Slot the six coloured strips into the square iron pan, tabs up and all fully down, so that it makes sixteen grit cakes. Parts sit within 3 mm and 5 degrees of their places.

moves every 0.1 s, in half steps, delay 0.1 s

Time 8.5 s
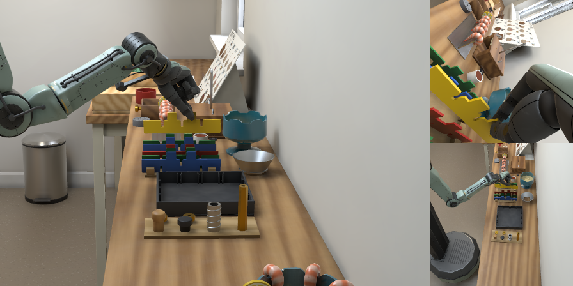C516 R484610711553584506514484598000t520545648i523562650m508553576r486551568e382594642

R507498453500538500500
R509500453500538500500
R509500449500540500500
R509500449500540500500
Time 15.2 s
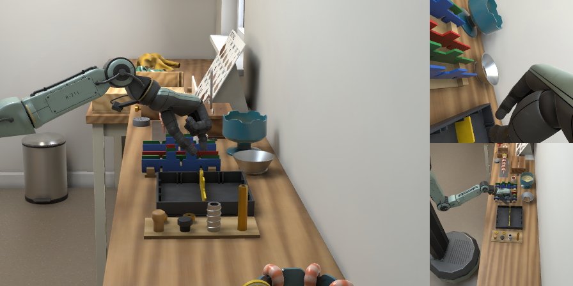C516 R489621673545585472573483566003t519540648i521573650m508552589r486548579e367598633

R492494543500462500500
R492494543500462500500
R492496541500462500500
R492496539500462502500
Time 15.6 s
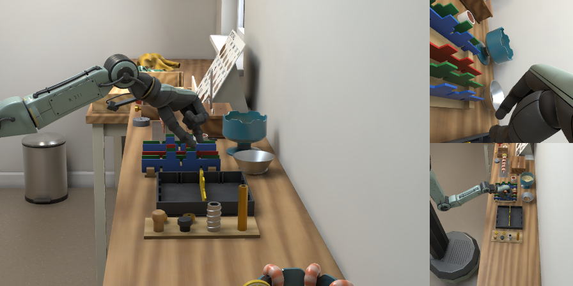C516 R487619684553584487548483586003t519540648i521573650m508552589r486548579e368597634

R492496539500462502500
R494498539500462500500
R494500537500464500500
R494500539500464500500
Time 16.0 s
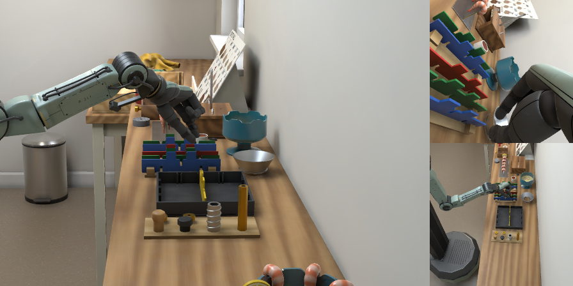C516 R485619693554584502522484596003t519540648i521572650m508552589r486548579e374597635

R494502543500464502500
R493512547500472502500
R492520545500482500500
R495522531500490500500
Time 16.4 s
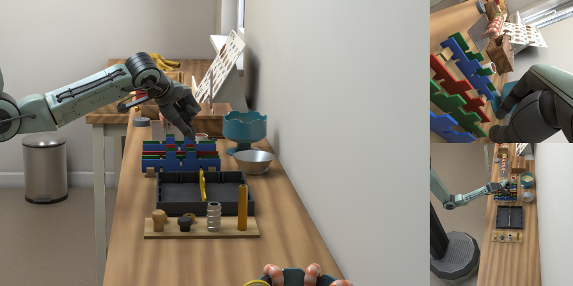C516 R484621702553584512502484599003t519540648i521572650m508552589r486548579e379596637

R497520512
R498512504
hold
hold
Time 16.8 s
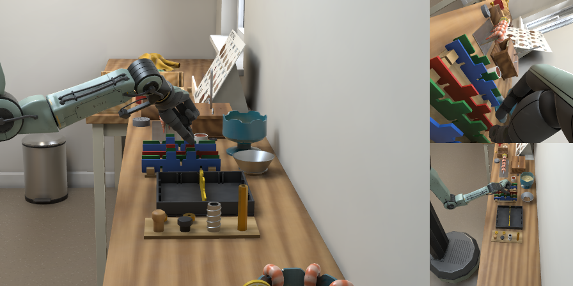C516 R484624705552584514500484599003t519540648i521572650m508552589r486548579e379596638

R500510500
R500522500502502500500
R498528500
R498528498i500498500
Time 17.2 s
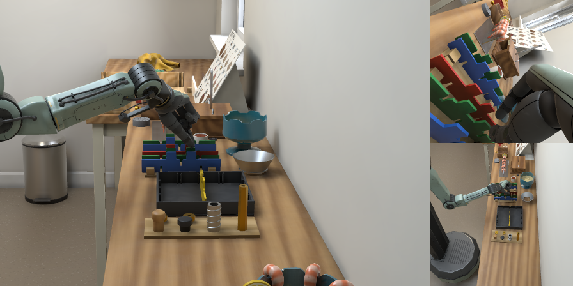C516 R483628705552584514500483599003t519540648i521572650m508552589r486548579e378596637

R500524500t500504500i501495500
R502518500i501494500
R500510500i501494500
Rt500503500i501494500
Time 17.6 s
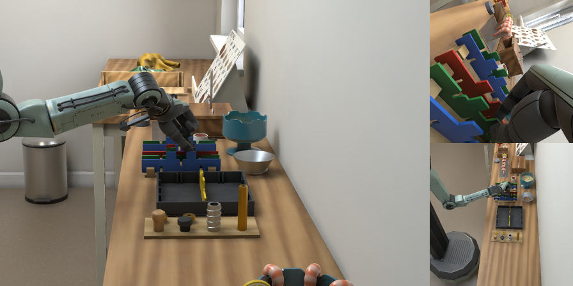C516 R484632705552584514500483599000t520544648i522567651m508552589r486548579e378596637

Rt500503501
Rt500504500
Rt500503499i500495498
R500500500t501507497i501490496m500500497r500500497
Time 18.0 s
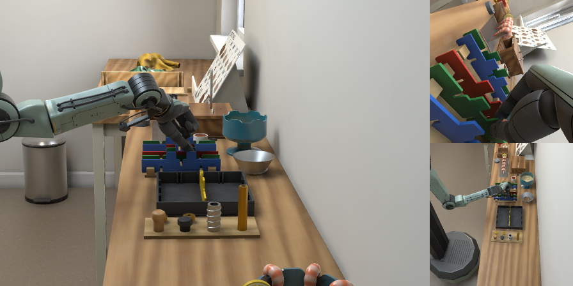C516 R483632705553584514500483599000t519545649i522565651m508552589r486548579e378596637

R500494500t501511496i502486495m500500496
R500484500i502488496r500500496
R500472500t501512496i502488496m500500496r500500497
R500460500m500500496r500500497
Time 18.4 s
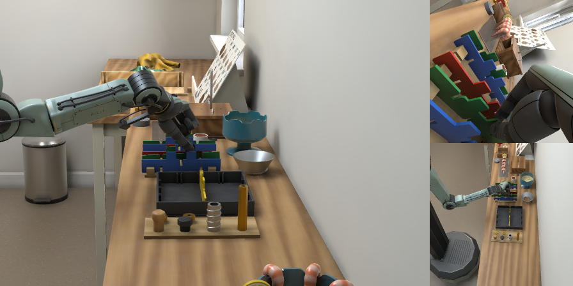C516 R483630705552584514500483599000t519545648i522563650m508552585r486548575e378596637

R500446500t502512496m500500496r500501497
R500438500m500500496r500501497
R500446500
R500460500m500500496r500501497
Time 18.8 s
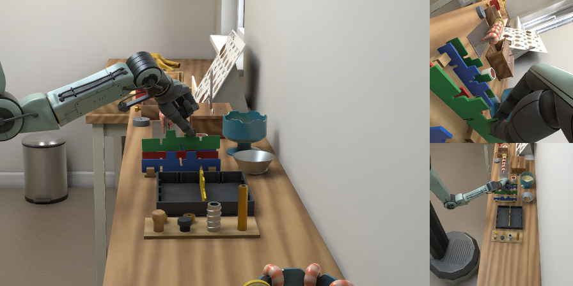C516 R483618705553584514500483599000t519545648i522563650m508553580r486549572e380596638

R500478500
hold
Rm500501498r500501498
hold
R500498500
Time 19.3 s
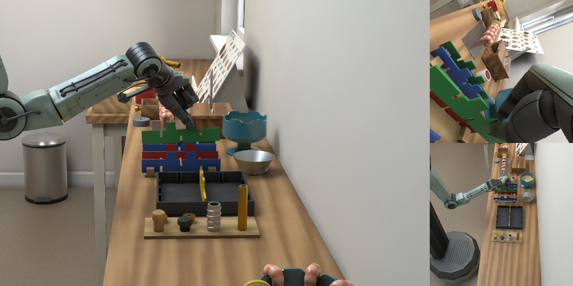C516 R483614705552584514500483599000t519545648i522563650m508553576r486551568e381595638

R502492496
R505486487
R509484469500500502500
R513484448
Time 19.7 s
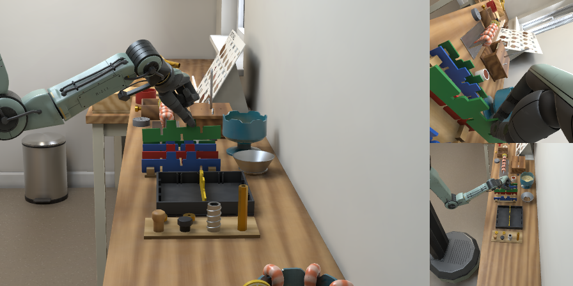C516 R484612703552584514500483599000t519545648i522563650m508554576r486551568e382595638

R519486428
R524490413
R525496405498500502500
R524500401
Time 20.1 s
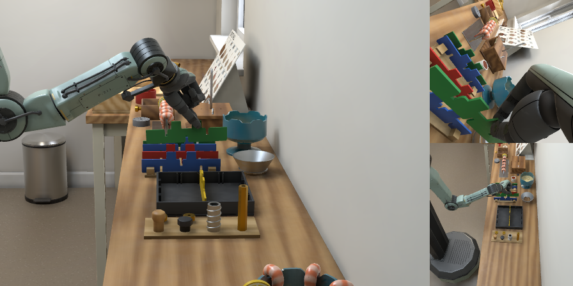C516 R488609687552584514500483599000t519545648i522563650m508554576r486551568e384595635

R526502399498502502500
R528504399498502502500
R526508401498502504500
R526510401
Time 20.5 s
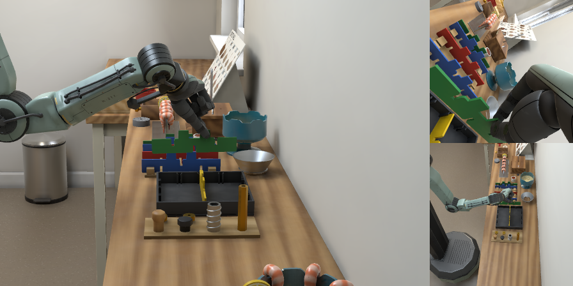C516 R494610662550585514501483599000t519545648i522563650m508554576r486551568e389593628

R527514403
R523518409498502502500
R519518426
R514520442
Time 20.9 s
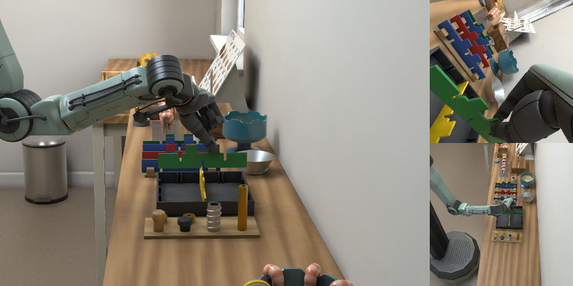C516 R499614642549586513502483599000t519545648i522563650m508554575r486551568e395591622

R509518465
R504516483
hold
R500502500
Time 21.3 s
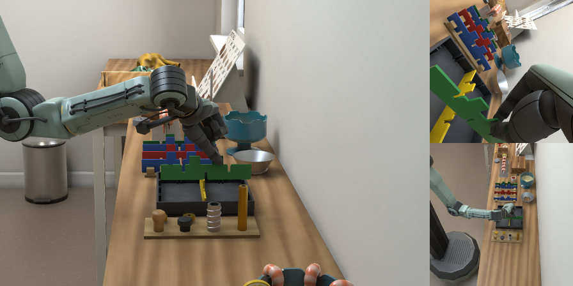C516 R501617637549586513502484599000t519545648i522563650m508554575r486551568e396591620

hold
hold
R498510500
R496522500
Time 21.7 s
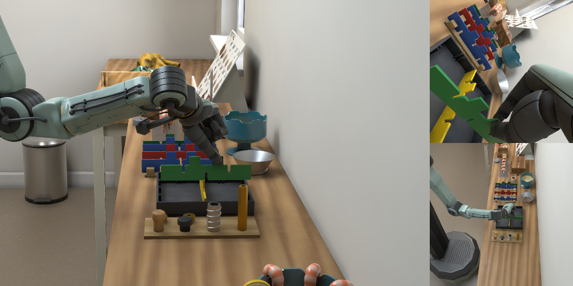C516 R501618637549586513503484599000t519545648i522563650m508554575r486551568e395591621

R494530501
R496530500
R498526500
R500522500
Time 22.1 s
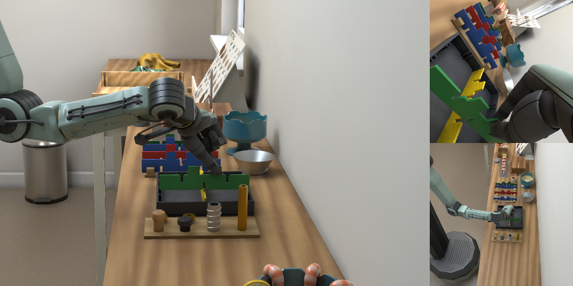C516 R500624638549586513503484599000t519545648i522563650m508554575r486551568e394591621

R500522500
R500524500
R498524498
R498522498
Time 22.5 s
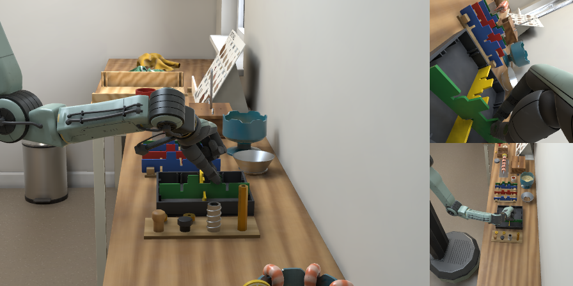C516 R500629638549586513502484599000t519545648i522563650m508554575r486551568e393592621

R498520500
R500516500
hold
hold
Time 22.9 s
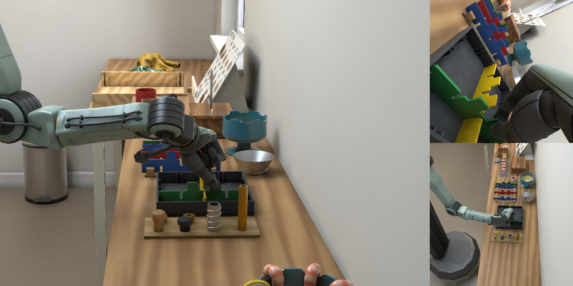C516 R500633637549586513503484599000t519545648i522563650m508554575r486551568e392592621

hold
Rt501506498i501494498
Rt500499500i500499500
Ri500501500
hold
Rt501500500i500502500
Rt500499500i499507501
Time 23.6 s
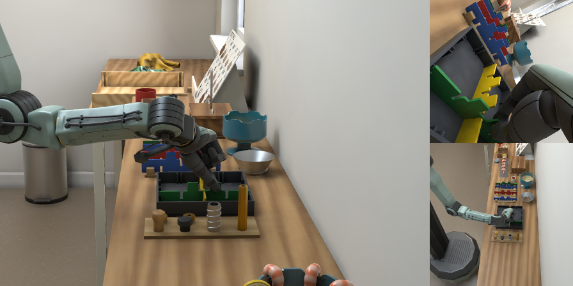C516 R500633637549586513503484599000t519543649i522563650m508554575r486551568e392592621

Rt501496500i499508500m500500501r500500501
Rt501494500i498515500m500499506r500498506
Ri498513500m500498509r501497508
Rt500499500i500504499m500499509r501498508
